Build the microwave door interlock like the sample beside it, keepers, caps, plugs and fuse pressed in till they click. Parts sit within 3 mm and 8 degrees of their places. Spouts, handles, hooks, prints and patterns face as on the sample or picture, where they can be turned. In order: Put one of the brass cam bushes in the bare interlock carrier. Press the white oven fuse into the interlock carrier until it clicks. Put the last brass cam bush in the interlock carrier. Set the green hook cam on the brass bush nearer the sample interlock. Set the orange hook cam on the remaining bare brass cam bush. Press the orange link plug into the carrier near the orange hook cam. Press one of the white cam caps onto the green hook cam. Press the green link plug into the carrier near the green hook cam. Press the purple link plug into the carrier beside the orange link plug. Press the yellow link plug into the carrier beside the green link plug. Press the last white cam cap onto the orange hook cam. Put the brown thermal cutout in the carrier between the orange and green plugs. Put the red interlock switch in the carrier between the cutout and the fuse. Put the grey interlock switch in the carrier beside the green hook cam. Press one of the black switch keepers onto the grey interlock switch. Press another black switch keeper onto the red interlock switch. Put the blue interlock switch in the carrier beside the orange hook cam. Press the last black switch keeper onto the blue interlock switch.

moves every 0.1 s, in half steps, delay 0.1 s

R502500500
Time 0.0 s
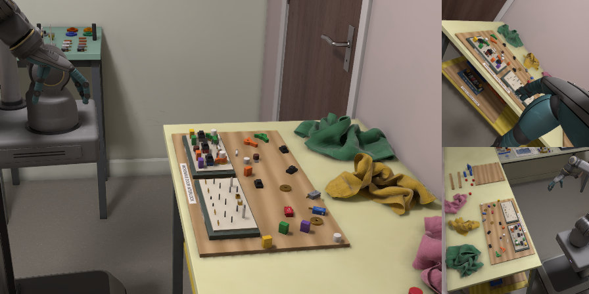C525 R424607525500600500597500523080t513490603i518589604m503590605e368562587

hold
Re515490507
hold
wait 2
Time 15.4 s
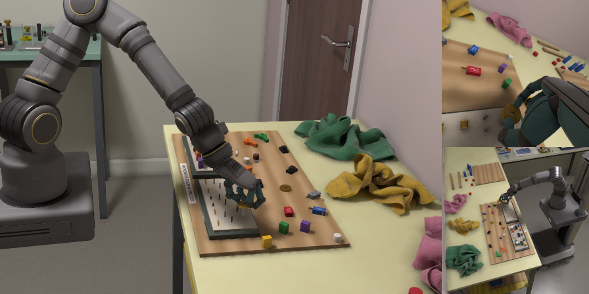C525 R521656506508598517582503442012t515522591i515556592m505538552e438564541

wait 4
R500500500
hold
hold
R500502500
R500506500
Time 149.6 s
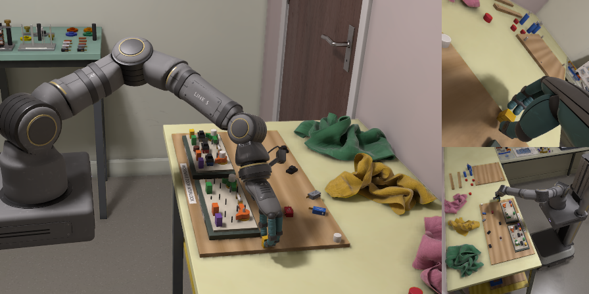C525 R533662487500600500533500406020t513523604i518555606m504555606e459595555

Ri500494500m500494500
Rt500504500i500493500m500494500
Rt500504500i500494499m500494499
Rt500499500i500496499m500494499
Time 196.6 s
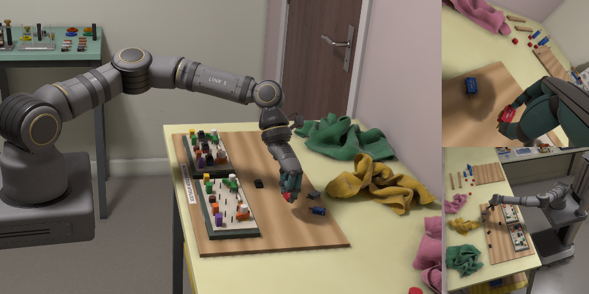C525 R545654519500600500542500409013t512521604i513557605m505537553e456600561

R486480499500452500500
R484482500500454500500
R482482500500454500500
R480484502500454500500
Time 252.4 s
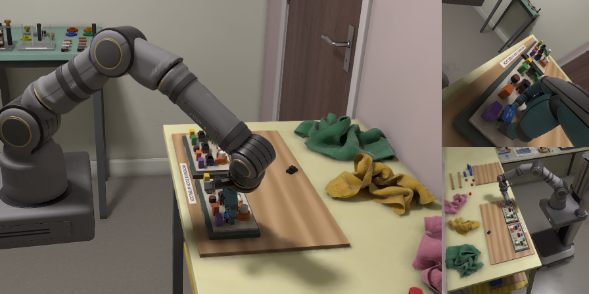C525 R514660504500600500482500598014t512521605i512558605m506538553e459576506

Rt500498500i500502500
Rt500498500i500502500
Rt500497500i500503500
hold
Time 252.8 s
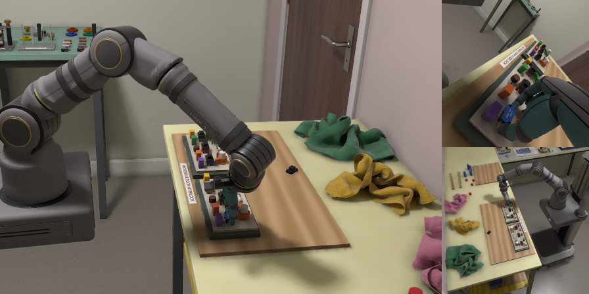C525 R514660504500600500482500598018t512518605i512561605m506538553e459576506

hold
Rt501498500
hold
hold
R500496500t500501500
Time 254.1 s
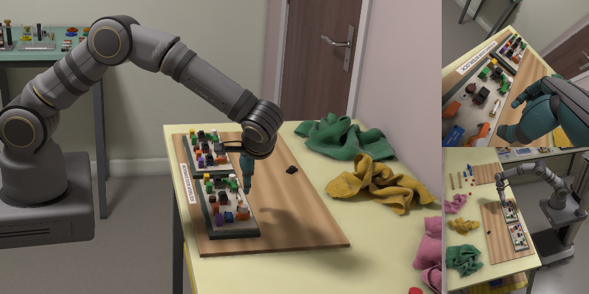C525 R525648521499600500505500600020t513517604i512562605m506537561e457573514

R572500613500538498500
R574498613500536498500
R574500611502536500500
R574500611502538500500
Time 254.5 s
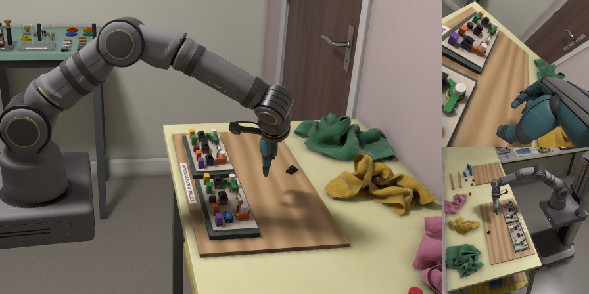C525 R538648541499600500527501596020t513517604i512562605m505536562e461576521

R572506611500538498500
R571514609500538498500
R564528598500538498500
R554540581500538498500
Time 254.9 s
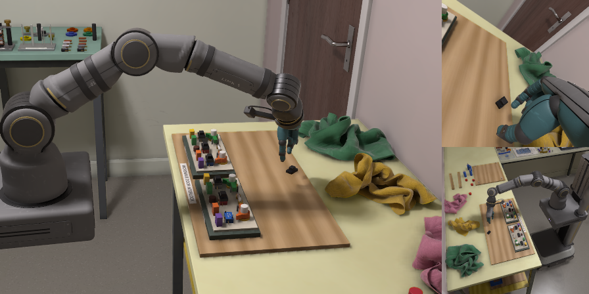C525 R550650560499600500548501588020t513517604i512562605m505536562e465585530

R535546553500538498500
R521546530500534498500
R509532509500524498500
hold
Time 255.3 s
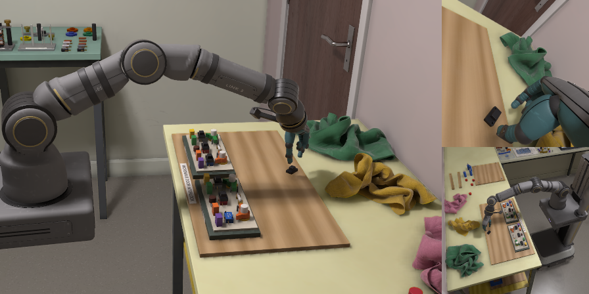C525 R555657568499600500565501576020t513517604i512562605m505536562e466589535

hold
hold
hold
R497510506t500505500i500495500
R493520513500498500500t500505499
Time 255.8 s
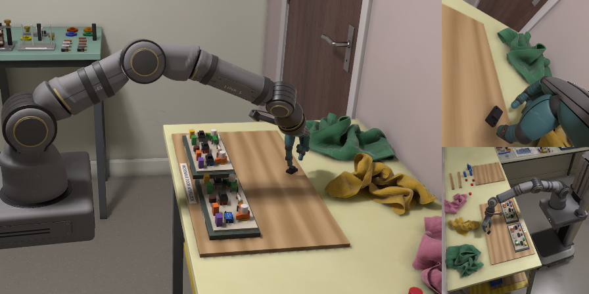C525 R555658568500600500566500575019t513517604i512561605m505536562e466589536

R491524513t500502500i500498500e499506512
R495520507t500502500i500497500
R498516500t500508499i501491498m500500499
R500512498t500500501i500498500m500500501
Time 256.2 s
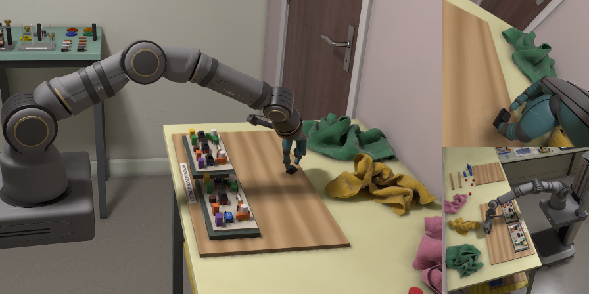C525 R554662570500600500566500576011t513522604i513556605m505536562e466590537

R500508498t500499500i500501500m500500501
hold
Rt500499500
R502500500
hold
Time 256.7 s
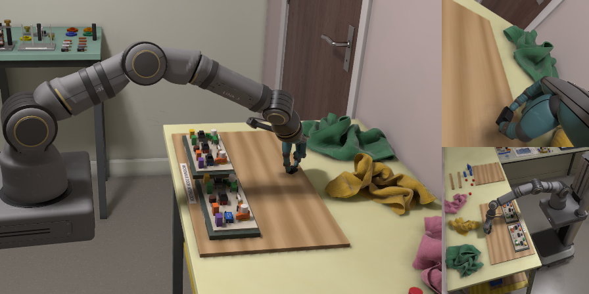C525 R554663570500600500566500576012t513521604i513557605m505536563e466591537

hold
Rt500503500i500498500
Rt500505500i500496500
Rt500505500
Rt500505500i500496500
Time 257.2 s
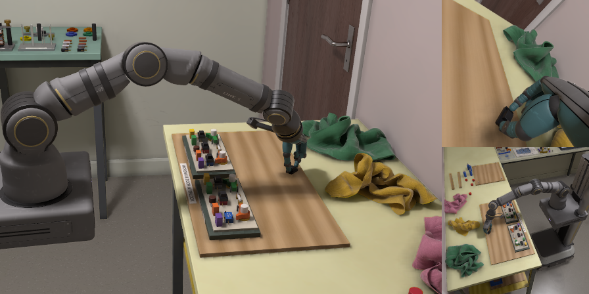C525 R554663570500600500566500575008t513524604i513554605m505536563e466591537

Rt500504500i500496500
Rt500503499i500497499m500500499
Rt501507498i501493498m500500498
R500500498t501509497i501492497m500500497
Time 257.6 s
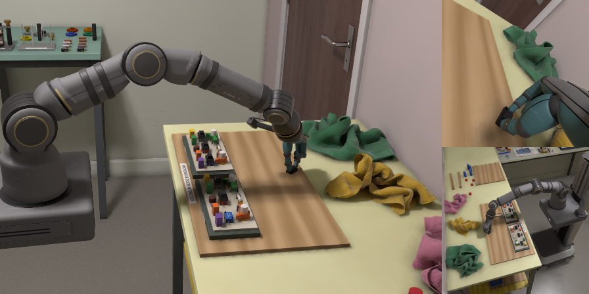C525 R554663570500600500566500575005t513527605i513552605m505536562e466591537

Rt501506498i501495498
Rt501507498i501494498m500500497
Rt501508498i501493498
Ri501492498m500500497
Rt500510497i501491497
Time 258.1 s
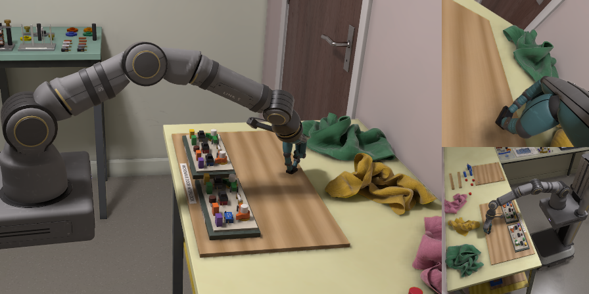C525 R554663570500600500566500575003t513528604i513551605m505537558e466591537

hold
Rm500500498
R500494498
R500488500
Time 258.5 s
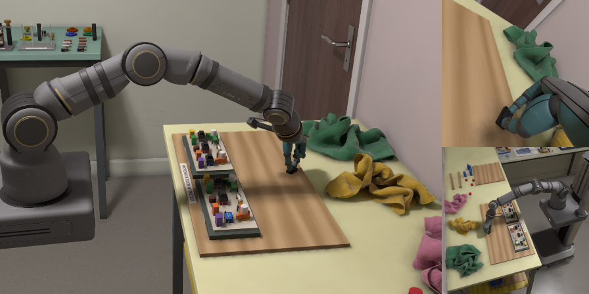C525 R554663570500600500566500575002t512528604i513550605m505537556e466591537

R500474500t501510497m500500498
R498458498502498500500
R490438485502488500500
R483426468500478500500m500501499
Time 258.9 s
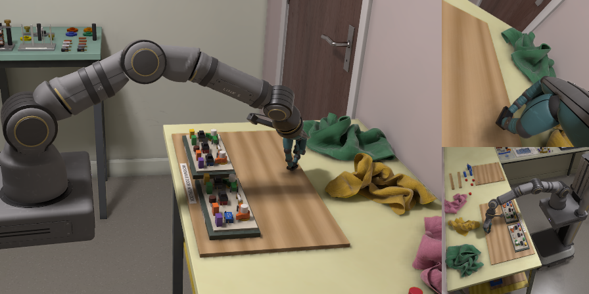C525 R554658570500600500565500576002t512528604i513550605m505537554e465588536

R466432441500470500500
R452448418500468500500
R440470402500468500500
R435484396500468500500
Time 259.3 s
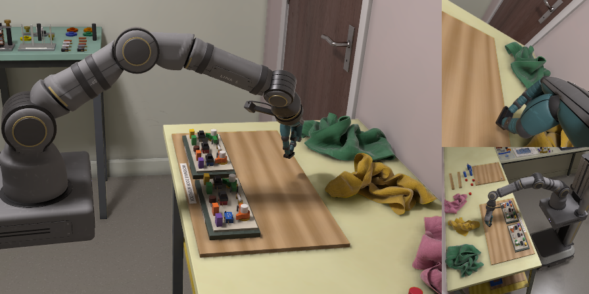C525 R548648559500600500551500586003t512528604i513550605m505538553e461578529

R433494394500468502500
R433498394500468502500e480470460
R435500394500466502500
R435500394500466502500
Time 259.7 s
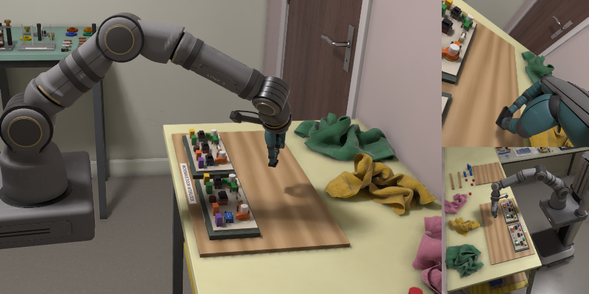C525 R536646541500600500533500594003t512528604i513550605m505538553e457572521

R435502392500466502500
R435502392500468500500
R435504394500468500500
R435508396498468502500
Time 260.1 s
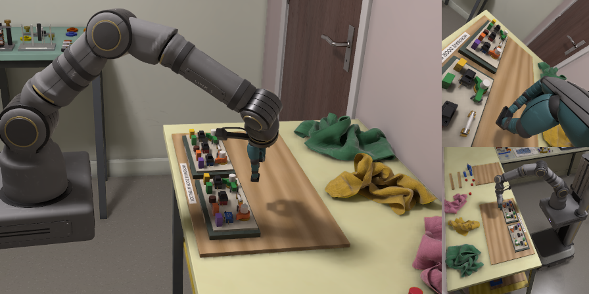C525 R525646522501600501514499599003t512528604i513550605m505538553e454569513

R442516407498468502500
R452526422500468502500
R469534449500472500500
R483536470500480500500
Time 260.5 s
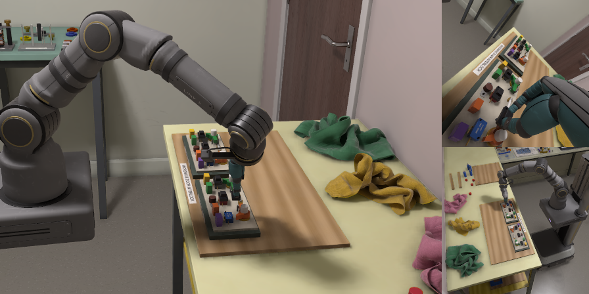C525 R515650506500600501494499600003t512528604i513550605m505538553e455571508

R493526489498488500500
hold
R500504500
hold
